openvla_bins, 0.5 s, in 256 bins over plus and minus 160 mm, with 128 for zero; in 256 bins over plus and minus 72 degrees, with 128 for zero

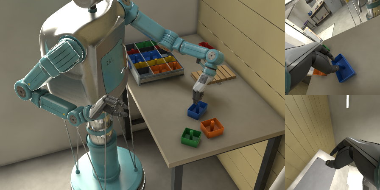R -69 58 1236, 92 30 -25, 7 -75 -66, 11, tips 15 28 125, 15 65 126, 6 43 74. L 270 24 1592, 3 78 63, 60 -52 61, 11, tips 15 -28 125, 15 -66 126, 6 -43 74. Base. Camera 1107, -3 -78 -62

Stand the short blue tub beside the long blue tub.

128 128 128 128 128 128 31 128 128 128 128 128 128 128 128 128 129 132 132 128 128 128 27 128 127 128 128 129 128 128 128 128 128 128 128
